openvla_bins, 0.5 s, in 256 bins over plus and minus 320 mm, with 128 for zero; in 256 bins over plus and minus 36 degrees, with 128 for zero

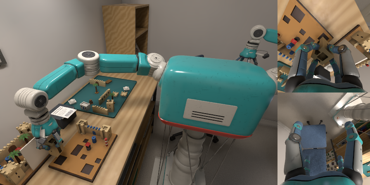R 648 -150 930, -1 84 54, -96 -16 22, 126, tips 0 -73 123, 72 0 123, 0 72 123, -72 0 123. L -345 202 592, -1 84 54, -30 51 -81, 28, tips 0 21 124, 23 0 123, 0 -21 123, -23 0 123. Base. Camera 632, 1 -84 -54

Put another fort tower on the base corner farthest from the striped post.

128 128 128 128 128 128 255 128 128 128 128 128 128 128 128 128 128 128 128 128 142 137 128 128 128 27 128 128 128 128 128 128 128 128 128 128 128 128 128 128 128
